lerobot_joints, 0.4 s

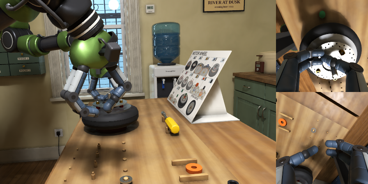R joints 33 -3 107 36 -86 119, 445 -382 169, 0 0 -100, -85 -52 0, 16, tips 0 -17 130, 12 16 131, -12 16 131. L joints -33 -8 102 -12 -55 -161, 425 21 105, 1 0 -100, 95 -30 1, 0, tips 0 6 127, 12 -4 128, -12 -3 128. Torso joints 837. Base. Camera 486 -800 284, 7 98 -18, 100 -8 -4
{"right_j1.pos": 33.1, "right_j2.pos": -2.6, "right_j3.pos": 107.3, "right_j4.pos": 35.5, "right_j5.pos": -85.8, "right_j6.pos": 118.8, "right_grip.pos": 13, "right_thumb_x.pos": 0.0, "right_thumb_y.pos": -17.2, "right_thumb_z.pos": 129.6, "right_index_x.pos": 11.5, "right_index_y.pos": 15.6, "right_index_z.pos": 130.6, "right_middle_x.pos": -11.5, "right_middle_y.pos": 15.7, "right_middle_z.pos": 130.8, "left_j1.pos": -32.9, "left_j2.pos": -8.4, "left_j3.pos": 102.4, "left_j4.pos": -12.1, "left_j5.pos": -55.2, "left_j6.pos": -161.3, "left_grip.pos": 0, "left_thumb_x.pos": 0.0, "left_thumb_y.pos": 6.4, "left_thumb_z.pos": 127.3, "left_index_x.pos": 11.5, "left_index_y.pos": -4.0, "left_index_z.pos": 128.2, "left_middle_x.pos": -11.5, "left_middle_y.pos": -3.4, "left_middle_z.pos": 128.3, "t1.pos": 837.4, "forward.pos": 0.0, "left.pos": 0.0, "turn_left.pos": 0.0}

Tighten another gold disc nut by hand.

{"right_j1.pos": 33.0, "right_j2.pos": -2.5, "right_j3.pos": 107.2, "right_j4.pos": 35.5, "right_j5.pos": -85.8, "right_j6.pos": 118.8, "right_grip.pos": 13, "right_thumb_x.pos": 0.0, "right_thumb_y.pos": -16.7, "right_thumb_z.pos": 129.9, "right_index_x.pos": 11.5, "right_index_y.pos": 15.5, "right_index_z.pos": 130.7, "right_middle_x.pos": -11.5, "right_middle_y.pos": 16.0, "right_middle_z.pos": 130.9, "left_j1.pos": -38.0, "left_j2.pos": -5.4, "left_j3.pos": 100.0, "left_j4.pos": -31.9, "left_j5.pos": -70.1, "left_j6.pos": -124.7, "left_grip.pos": 9, "left_thumb_x.pos": 0.0, "left_thumb_y.pos": 13.8, "left_thumb_z.pos": 129.4, "left_index_x.pos": 11.5, "left_index_y.pos": -13.9, "left_index_z.pos": 130.9, "left_middle_x.pos": -11.5, "left_middle_y.pos": -14.5, "left_middle_z.pos": 131.1, "t1.pos": 837.3, "forward.pos": -0.1, "left.pos": 0.1, "turn_left.pos": 0.0}
